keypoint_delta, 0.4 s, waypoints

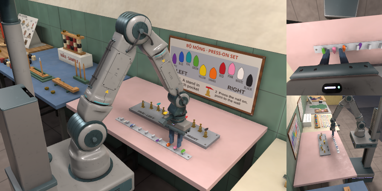R 145 717 964, 0 100 0, -72 0 69, 30. Base. Camera 1581, 0 45 89, 100 -1 0

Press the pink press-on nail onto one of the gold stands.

R501504501499500499499500499 B500500500
